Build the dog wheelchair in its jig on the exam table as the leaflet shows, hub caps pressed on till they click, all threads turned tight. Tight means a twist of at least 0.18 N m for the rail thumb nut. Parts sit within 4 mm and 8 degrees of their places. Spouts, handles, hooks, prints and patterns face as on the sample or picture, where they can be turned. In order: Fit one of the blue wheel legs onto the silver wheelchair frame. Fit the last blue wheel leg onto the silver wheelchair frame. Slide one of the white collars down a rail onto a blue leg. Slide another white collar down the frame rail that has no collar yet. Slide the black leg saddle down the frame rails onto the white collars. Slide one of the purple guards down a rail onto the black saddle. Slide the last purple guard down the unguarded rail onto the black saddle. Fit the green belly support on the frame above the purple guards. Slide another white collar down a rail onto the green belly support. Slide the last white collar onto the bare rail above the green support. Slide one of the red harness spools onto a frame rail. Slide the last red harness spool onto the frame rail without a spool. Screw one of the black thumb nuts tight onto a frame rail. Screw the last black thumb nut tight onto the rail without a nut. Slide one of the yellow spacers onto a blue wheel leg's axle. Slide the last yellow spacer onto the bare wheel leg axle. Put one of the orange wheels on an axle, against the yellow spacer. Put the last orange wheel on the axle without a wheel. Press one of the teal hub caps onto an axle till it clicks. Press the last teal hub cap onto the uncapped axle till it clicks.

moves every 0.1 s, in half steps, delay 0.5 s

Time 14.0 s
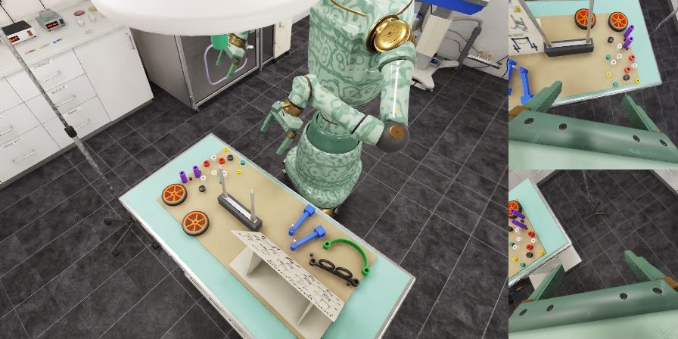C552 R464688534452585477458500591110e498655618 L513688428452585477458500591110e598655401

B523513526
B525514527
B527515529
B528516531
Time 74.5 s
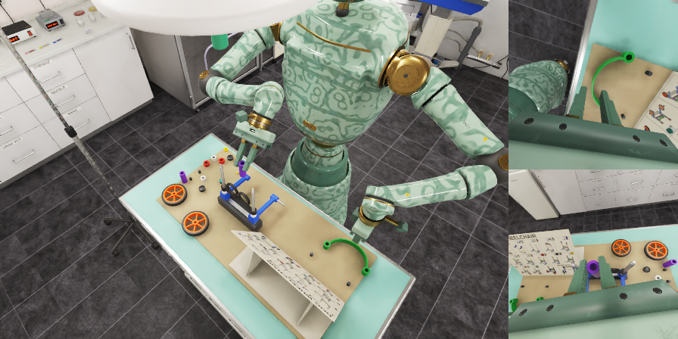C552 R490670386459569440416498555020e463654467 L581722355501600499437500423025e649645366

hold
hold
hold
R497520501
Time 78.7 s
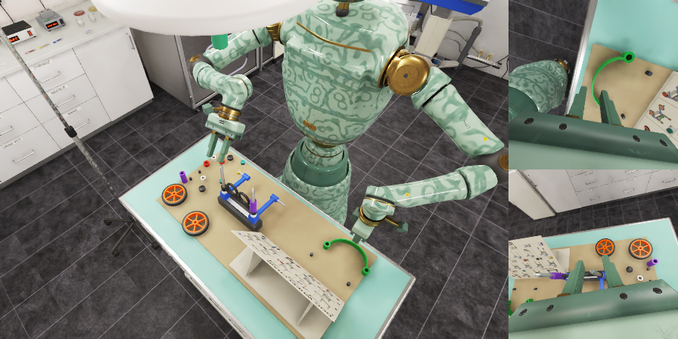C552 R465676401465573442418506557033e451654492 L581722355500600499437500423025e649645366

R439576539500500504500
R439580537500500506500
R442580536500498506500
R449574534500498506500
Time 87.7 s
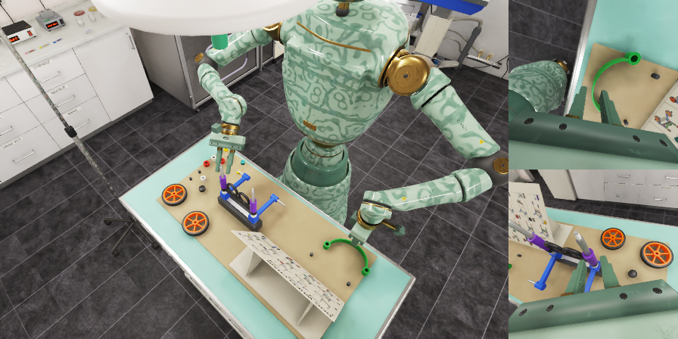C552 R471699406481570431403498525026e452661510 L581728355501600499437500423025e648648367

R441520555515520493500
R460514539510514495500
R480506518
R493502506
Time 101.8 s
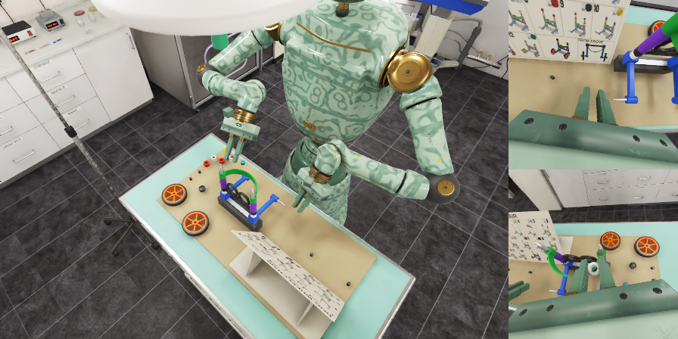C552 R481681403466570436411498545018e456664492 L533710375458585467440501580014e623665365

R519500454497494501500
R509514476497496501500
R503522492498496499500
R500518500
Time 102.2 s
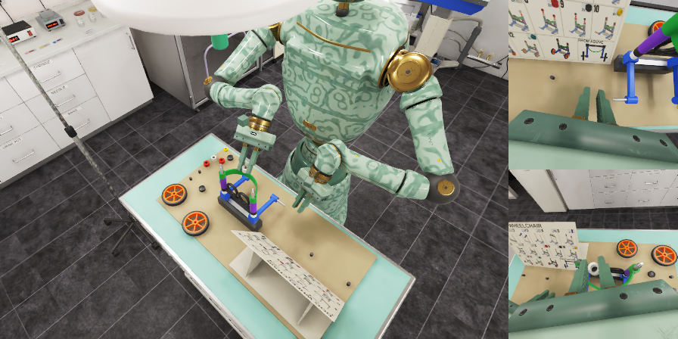C552 R492675385467569436410497544018e466662471 L533710375458585467440501580014e623665365

R499508502
hold
hold
hold
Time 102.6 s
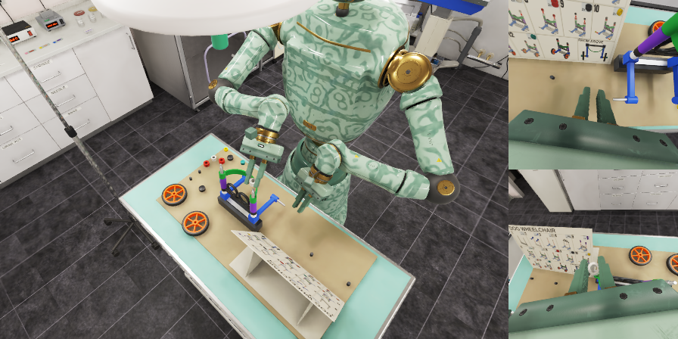C552 R496675374469569434409497540018e470660464 L533710375458585467440501580014e623665365

R498516499
R499532497
R499540497
R500542500
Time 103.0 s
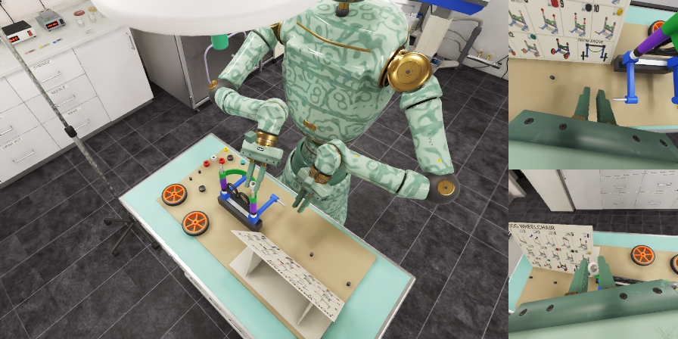C552 R497677374470569434408498539018e470661465 L533710375458585467440501580014e623665365

R500538500
R500530500
R500518500
hold
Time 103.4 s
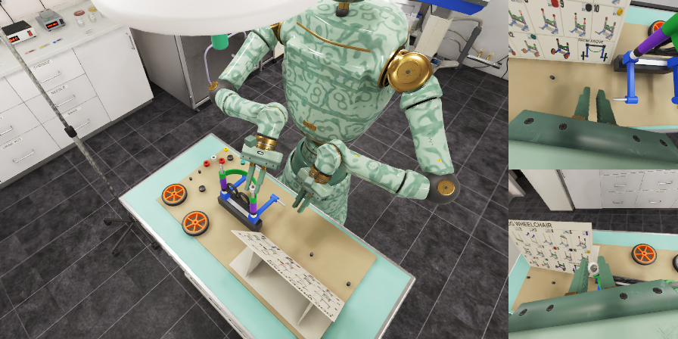C552 R496682373470569434408498539018e470662465 L533710375458585467440501580014e623665365

hold
R502500501500500500512
hold
hold
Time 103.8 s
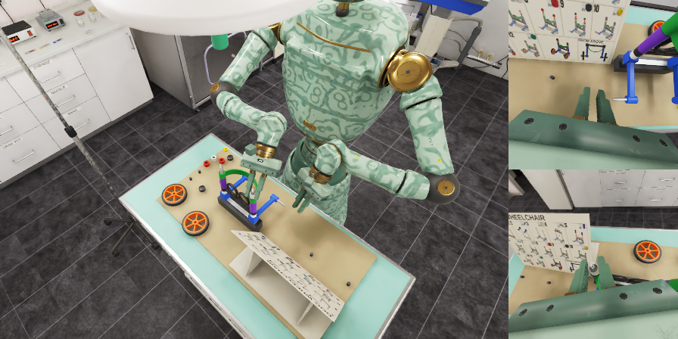C552 R496690373470569434408498539018e471664467 L533710375458585467440501580014e623665365

hold
hold
hold
R508490520
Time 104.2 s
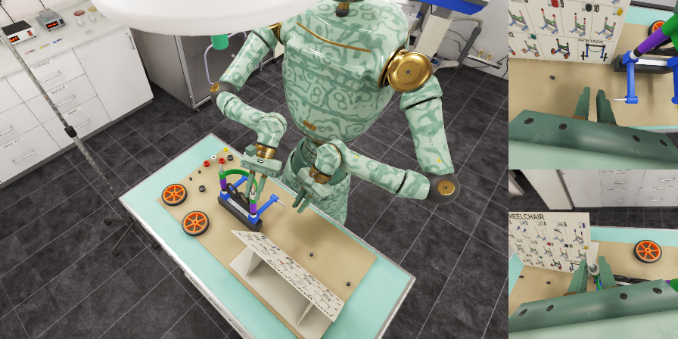C552 R496690373470568434408498539030e471665468 L533710375458585467440501580014e623665365

R513482539500502500500
R507480550500504500500
R496486556500510500500
R478494571499518497500
R462500586500524496500
R451506597499528497500
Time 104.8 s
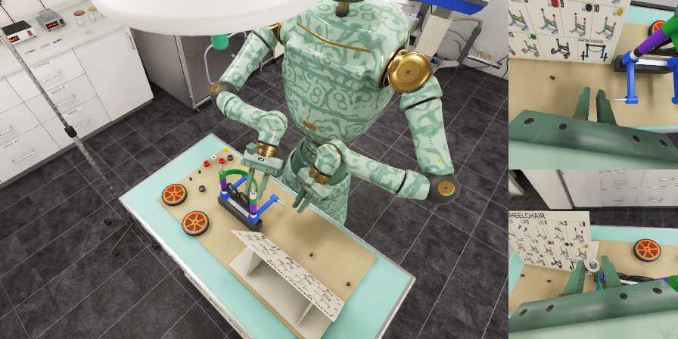C552 R497689376470568433408498539030e471665468 L533710375458585467440501580014e623665365

R448512600499530497500
R448520600501530498500
R447530598503530499500
R444540594503532499500
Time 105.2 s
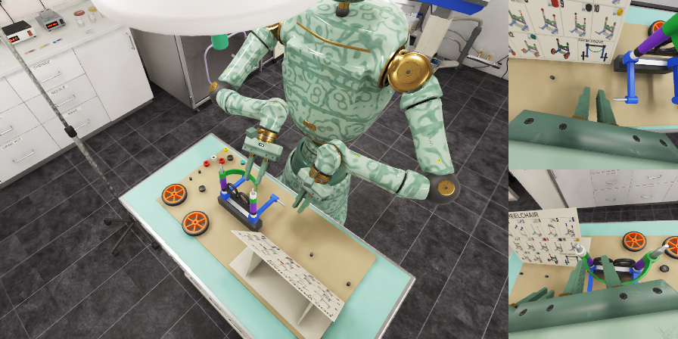C552 R495686389465568436412500547030e469669474 L533710375458585467440501580014e623665365

R441548591503532499500
R441554585502530501500
R441562578502530501500
R443566575502530501500
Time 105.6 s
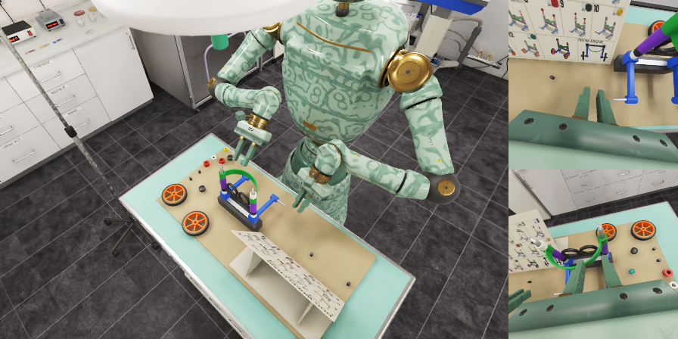C552 R485689410455569443423502564030e466674491 L533710375458585467440501580014e623665365

R441570572502530501500
R442572570504528501500
R447570568504528501500
R451562563504526501500
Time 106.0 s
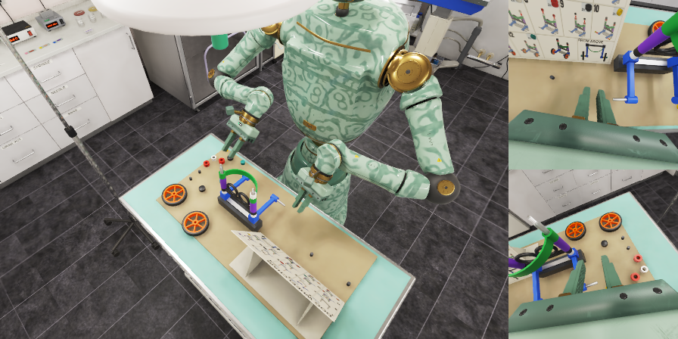C552 R473700428444570455439502579030e464676509 L533710375458585467440501580014e623665365

R459554553502522501500
R474550535502514501500
R489548519502506501500
R495530507
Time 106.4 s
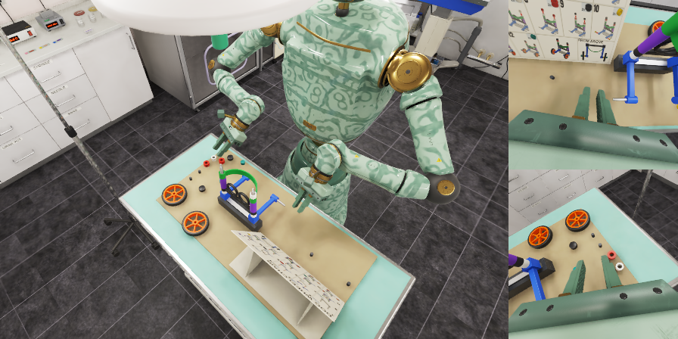C552 R460715443435570469457500590030e463674523 L533710375458585467440501580014e623665365

R499512502500502500500
hold
hold
hold
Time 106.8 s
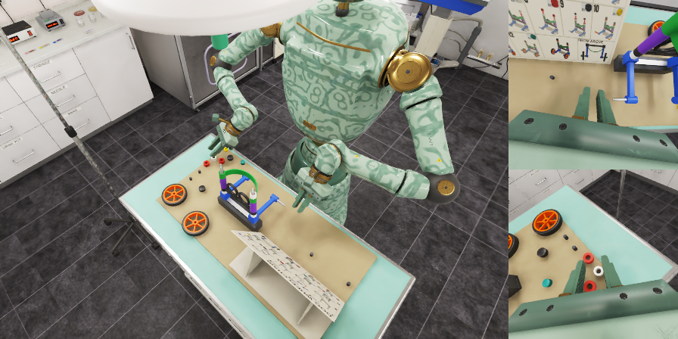C552 R453727453431570479470499595030e464674530 L533710375458585467440501580014e623665365

hold
R500512500
R500526500
R500530500
R502524501
R502516501
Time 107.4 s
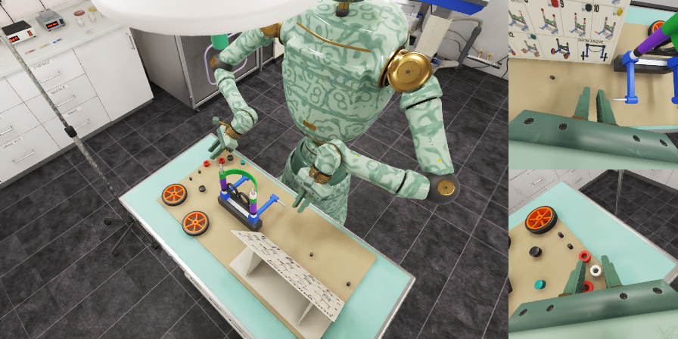C552 R453729453431570480471499596030e465674530 L533710375458585467440501580014e623665365

R502508501
hold
hold
R500500500500500500470
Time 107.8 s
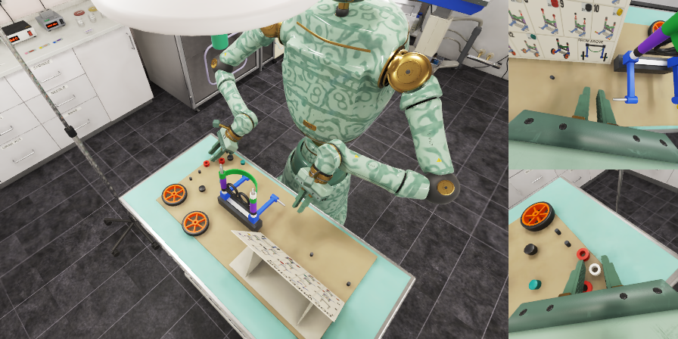C552 R453734453431570480471498596030e465675529 L533710375458585467440501580014e623665365

hold
hold
hold
hold
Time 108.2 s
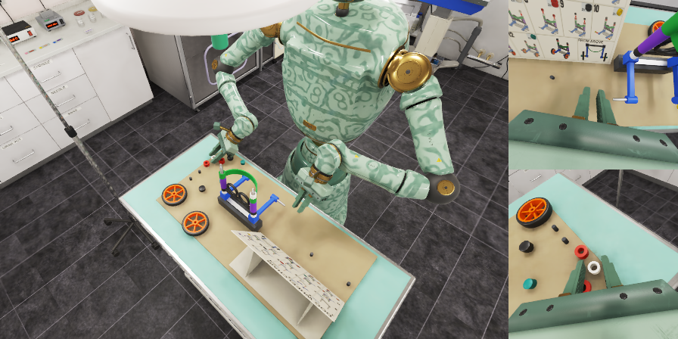C552 R453736453431570480471498596030e466676528 L533710375458585467440501580014e623665365

hold
R501476498
R502452494500498500500
R507442481500496500500
R513440464499494502500
R519432443497490501500e494506459
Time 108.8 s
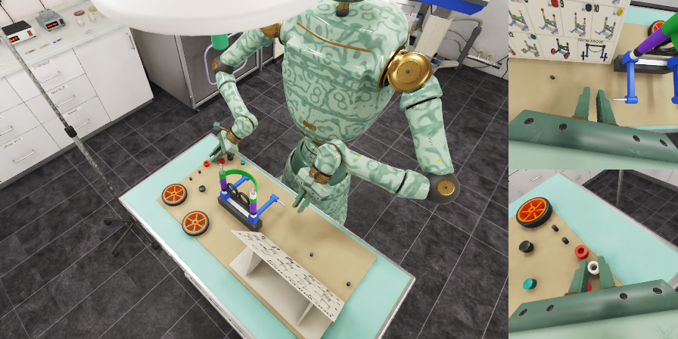C552 R453736453431570480471498596018e466676528 L533710375458585467440501580014e623665365

R522424429498486499500e492506446
R521420425500484500500e497506439
R521416427499484502500e500506436
R526412429497486501500e504506431
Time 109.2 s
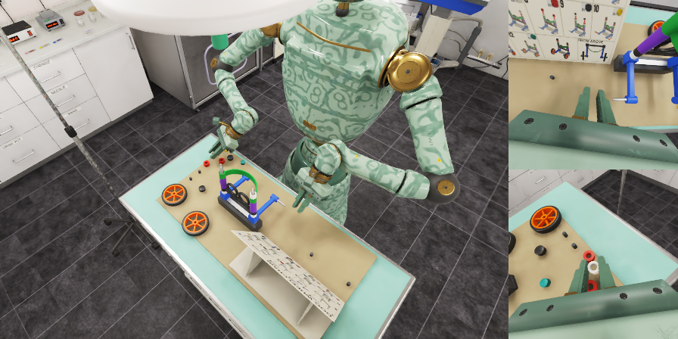C552 R454727450432570479469499595018e465675529 L533710375458585467440501580014e623665365

R529414432498486499500e510510427
R533414433500486500500e518510421
R537416435499486502500
R537416428499486502500
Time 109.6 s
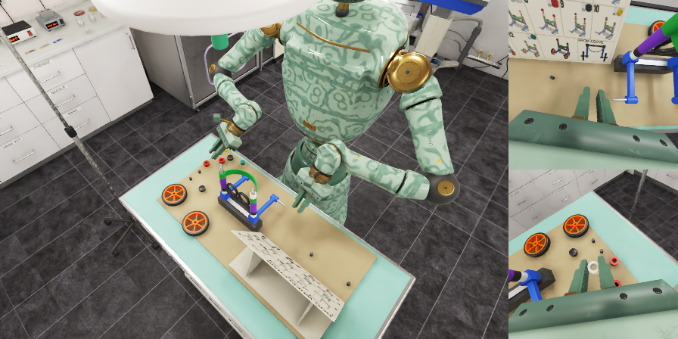C552 R458711436434569472460499591018e464677518 L533710375458585467440501580014e623665365

R532424424499488502500
R521436425499488502500
R512452432497490501500
R504476448497492501500
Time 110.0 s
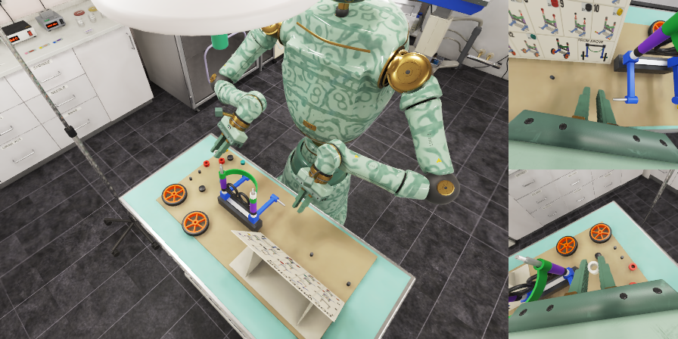C552 R464692421437569464450499587018e466678503 L533710375458585467440501580014e623665365

R501498464500494500500
R498506482500496500500
R500506496
hold
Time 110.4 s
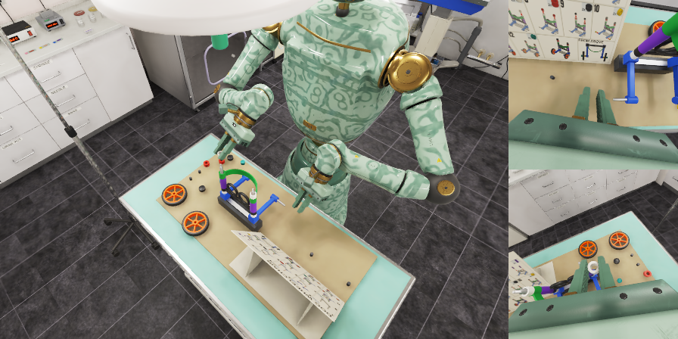C552 R470678405440568459443499582018e472677484 L533710375458585467440501580014e623665365

hold
hold
R502516501
R501532503498500499500
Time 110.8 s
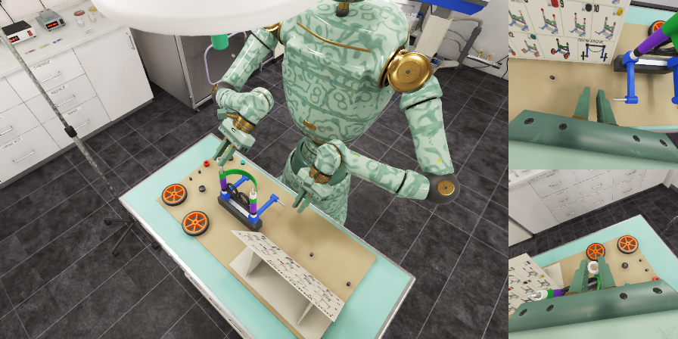C552 R470677398441568457440499580018e470672477 L533710375458585467440501580014e623665365

R499542502
R499542502
R500540500
R500532500
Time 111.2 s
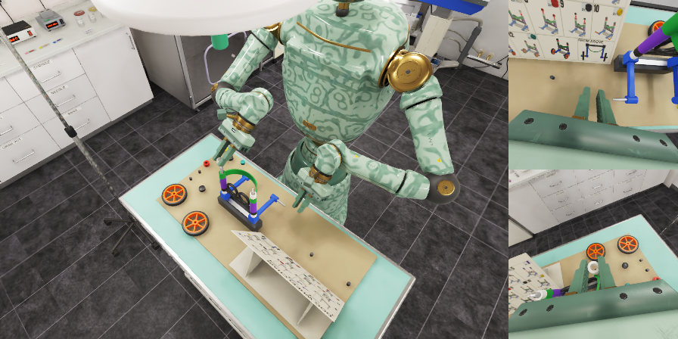C552 R470677398441568457440499580018e470672478 L533710375458585467440501580014e623665365

R500518500
hold
hold
R502502501500500500512
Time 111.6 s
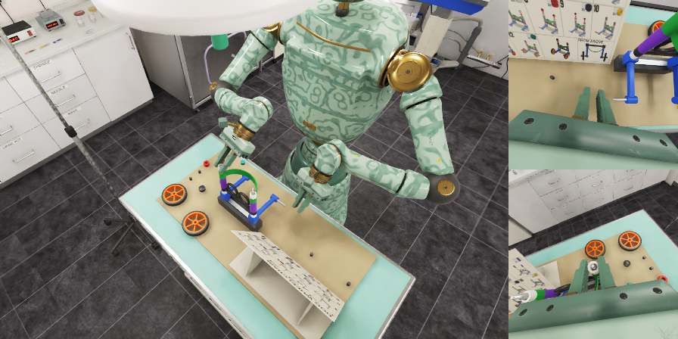C552 R470686399441568456440500580018e469673481 L533710375458585467440501580014e623665365

hold
hold
hold
hold
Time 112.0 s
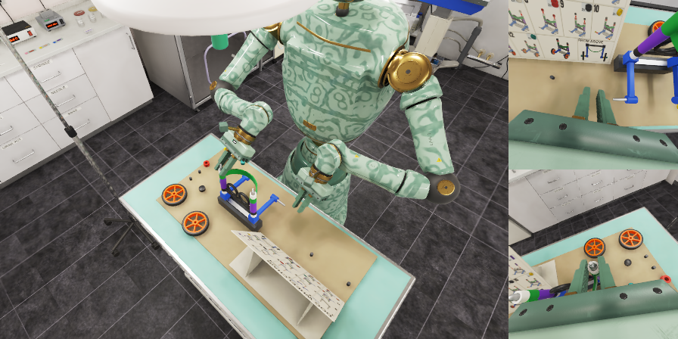C552 R470689398441568456440500580018e468673483 L533710375458585467440501580014e623665365

hold
R513490511 L516500485
R526482522 L535500468
R529482532 L554498452
R521490540 L561498446
R502502552 L550498452
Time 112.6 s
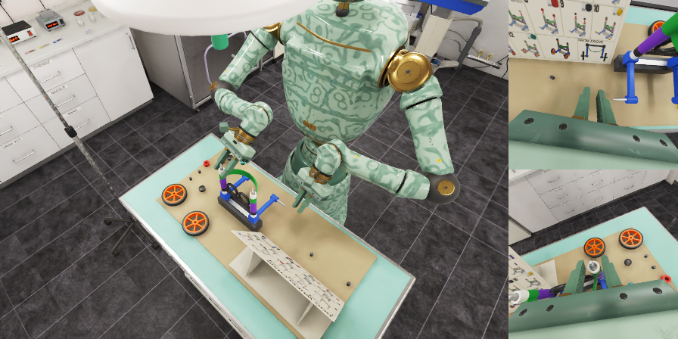C552 R470690398441568456440500580030e468673483 L533710375458585467440501580014e623665365

R488518562503500499506 L536498466
R478538571 L519498484
R474554576
R472564575500502500500e461480594
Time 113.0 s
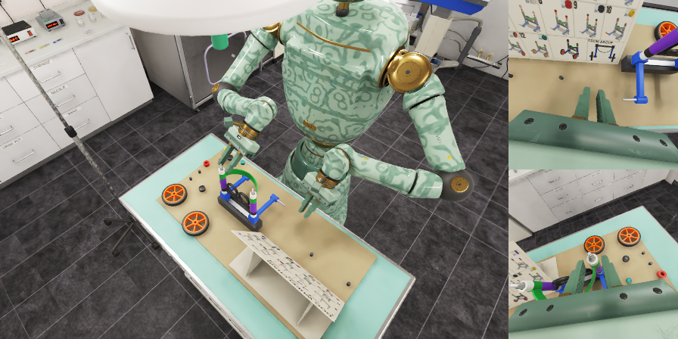C552 R474687402441568456440500580030e471676484 L540710369458585467440501580014e631659364

R476570572 L500500500
R477570568
R478572571503500499500
R478570571
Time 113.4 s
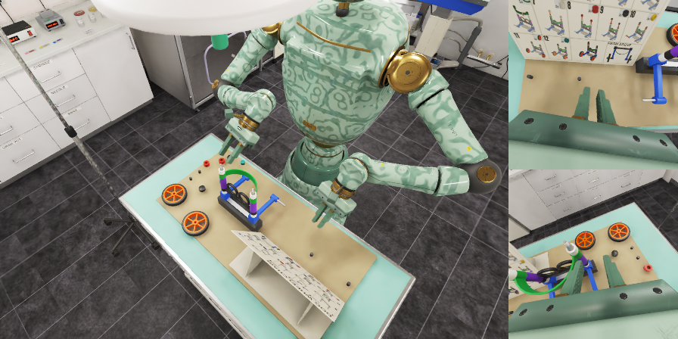C552 R473691415442569456439499580036e468679496 L548710361458585467440501580014e640651364

R479570569
R480564561
R485556548
R491550531503500499500
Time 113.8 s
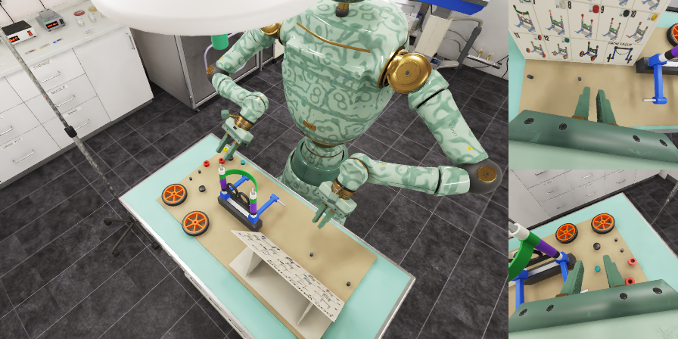C552 R468705430442569457440500580036e461674515 L548710361458585467440501580014e640652364

R496544516
R500530506
R499512502
R500502500
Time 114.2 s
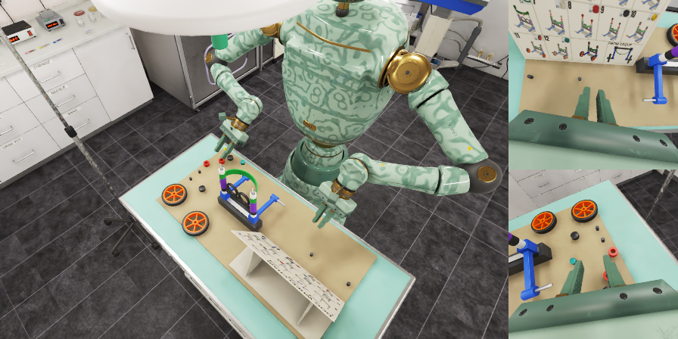C552 R463720445442569457440499580036e460669530 L548710361458585467440501580014e640652364

hold
hold
R500512500
R500524500
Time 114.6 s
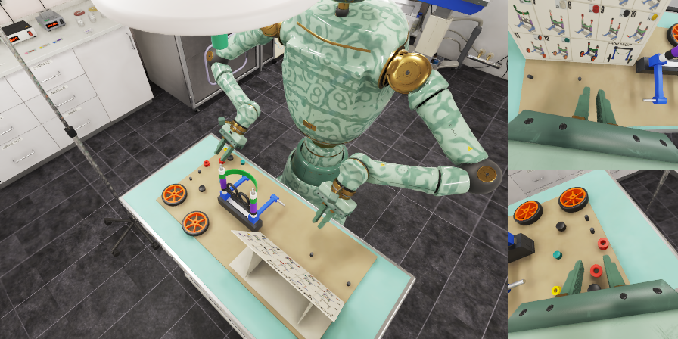C552 R462729449442570458440499580036e461669533 L548710361458585467440501580014e640652364

R500530500
R502526501
R502516501
R502508501
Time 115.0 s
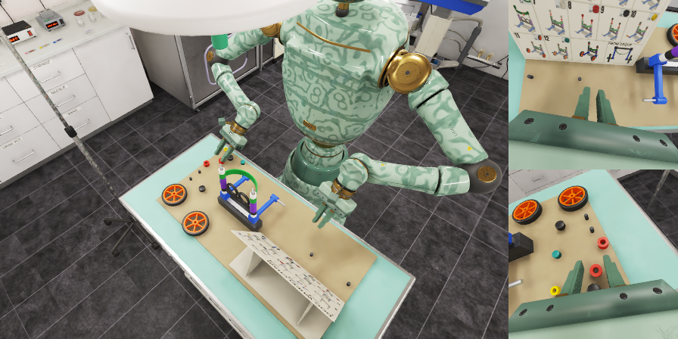C552 R462730449442570458440499580036e461669533 L548710361458585467440501580014e640652364

hold
R500500500
R500498500500500500463
hold
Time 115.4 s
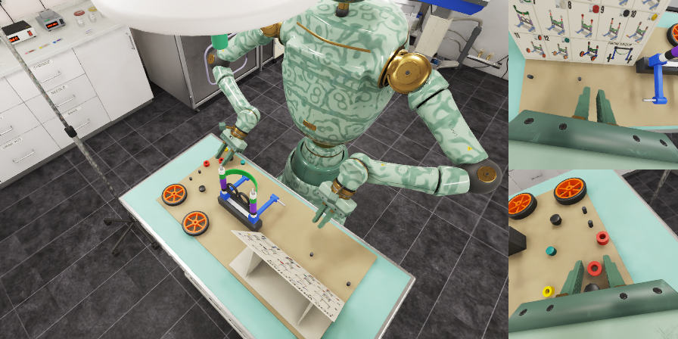C552 R462736449442570458440499580036e462671532 L548710361458585467440501580014e640652364

hold
hold
hold
hold
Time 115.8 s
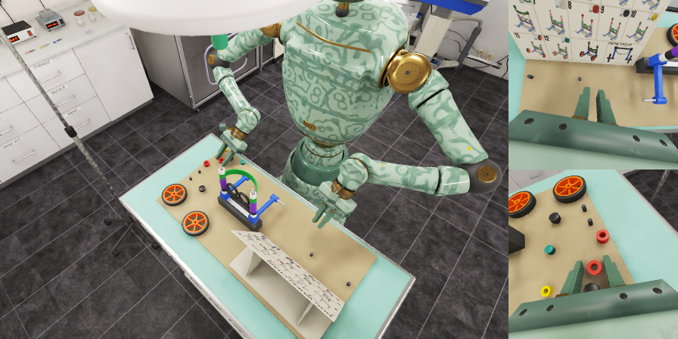C552 R462736449442570458440499580034e462671532 L548710361458585467440501580014e640652364

R500480500
R501462498e489486502
R505452493499500502500e490488498
R511452487e495498492
R523444472499498504500
R535434457500498506500
R540424449500498506500
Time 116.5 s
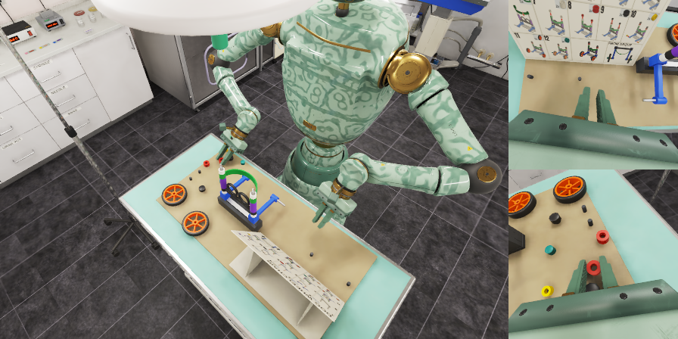C552 R462735449443570458440499580023e462671532 L548710361458585467440501580014e640652364

R544420446500498506500
R545420442498496506500
R546422440498496506500
R544424438499496504500
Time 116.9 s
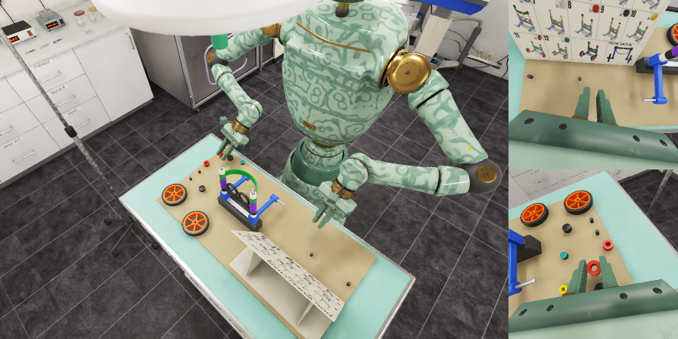C552 R464724446442569457439498580023e461670530 L548710361458585467440501580014e640652364

R544428433499496502500
R540434425499496502500
R538438420499496502500
R535440417499494502500
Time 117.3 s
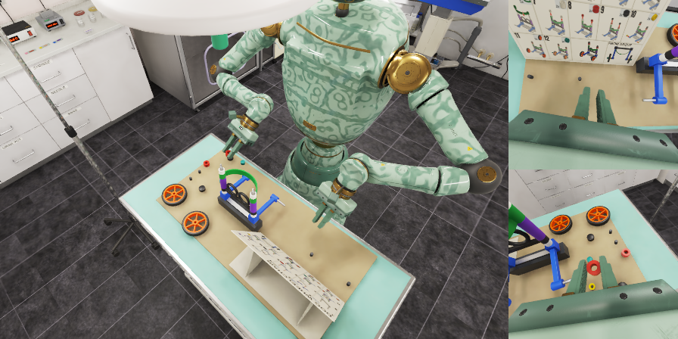C552 R473708434440567456438496578023e465678518 L548710361458585467440501580014e640652364

R533440416500492500500
R529442415499494497500e528470408
R526446412499494497500e518458411
R526454407497492497500e509450418
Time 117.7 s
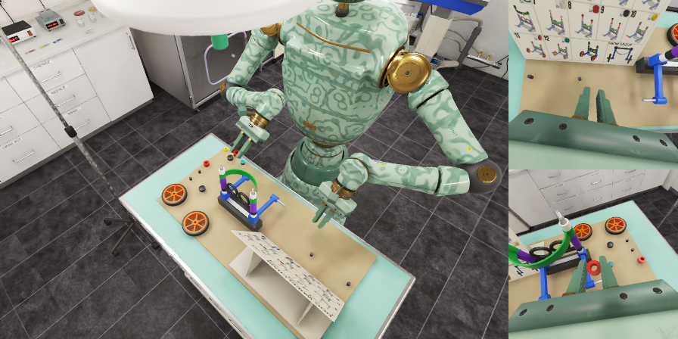C552 R482693419440565454436495576023e477686498 L548710361458585467440501580014e640652364

R527466403498490495500e501442423
R524482413498492495500
R519498426498492495500
R512514451
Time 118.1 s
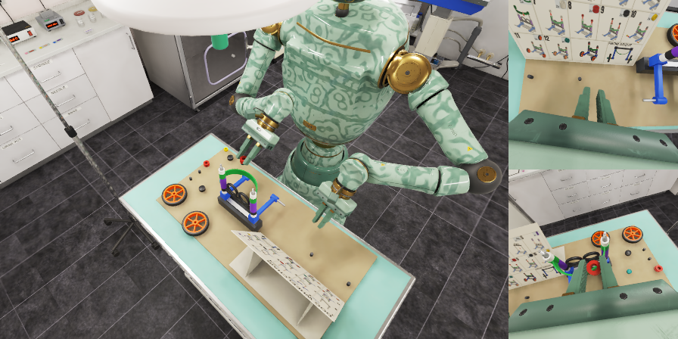C552 R489680401442566452433495574023e487684477 L548710361458585467440501580014e640652364

R505522474499496497500
R502520490
hold
R497504501
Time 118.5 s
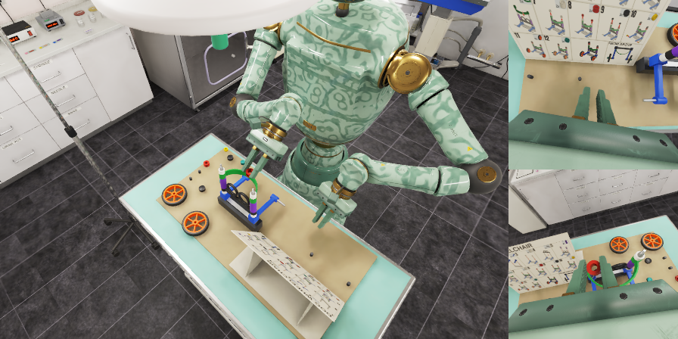C552 R494673381446567449429497570023e488673461 L548710361458585467440501580014e640652364

hold
R499500502
hold
R502502501
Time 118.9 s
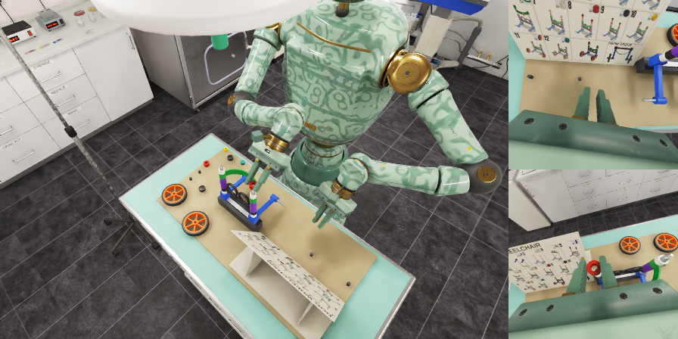C552 R496676374449568447427499568023e487669458 L548710361458585467440501580014e640652364

R500518500
R497534501500502500500
R497540501
R500534500
R502522501
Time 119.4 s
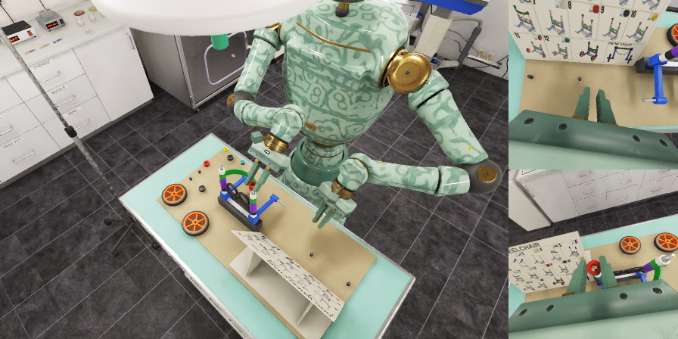C552 R496677374449568447427499568023e486669458 L548710361458585467440501580014e640652364

hold
R501502503
hold
R499502502501500498511
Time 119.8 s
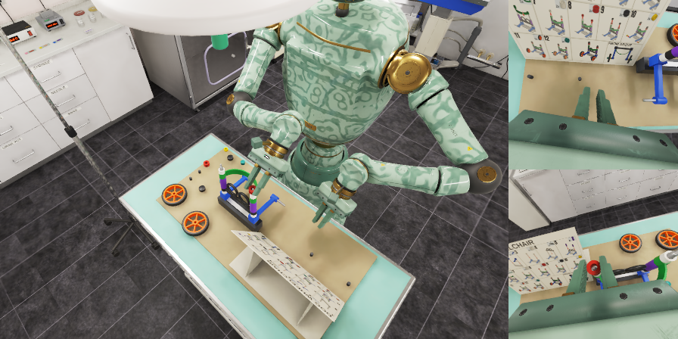C552 R496683374449568447427499569023e486670460 L548710361458585467440501580014e640652364

hold
R500500500
hold
hold
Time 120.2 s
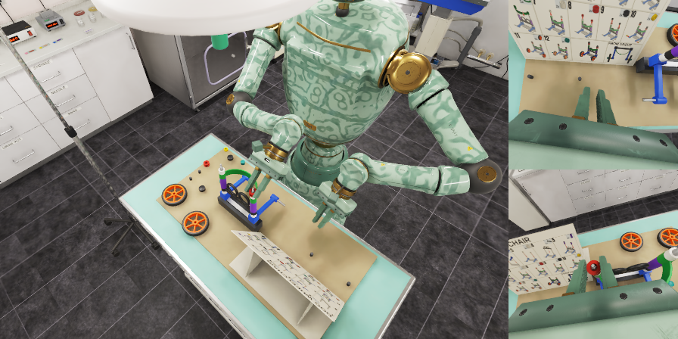C552 R496685374449567447427499569023e485670460 L548710361458585467440501580014e640652364

hold
R513490516
R524480532
R518480545
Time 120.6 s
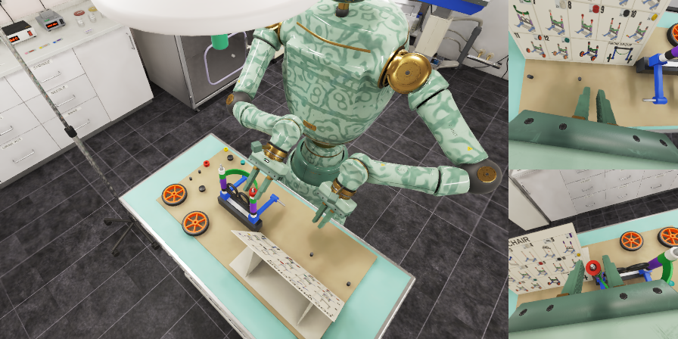C552 R496686374449568447427499569034e485671461 L548710361458585467440501580014e640652364

R502486552
R478496566
R458504578500500500503
R444512588
R436520592e437514594
